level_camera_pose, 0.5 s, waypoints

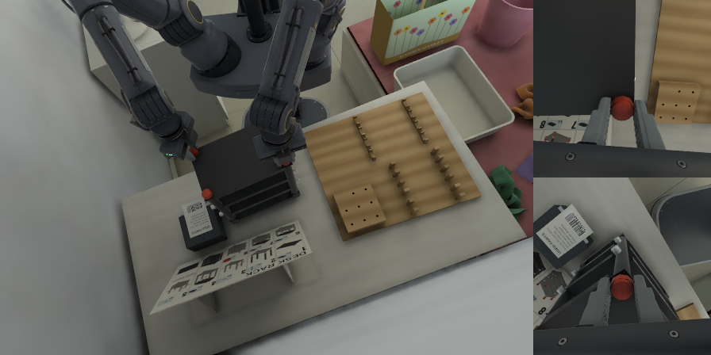R -338 793 384, 0 100 0, 17 0 98, 25. L -86 791 342, 0 100 0, 96 0 26, 25. Base. Camera 1092, -16 93 35, 99 17 0
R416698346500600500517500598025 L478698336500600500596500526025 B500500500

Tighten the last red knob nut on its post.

R416698346500600500598500518000 L479698336500600500558500419000
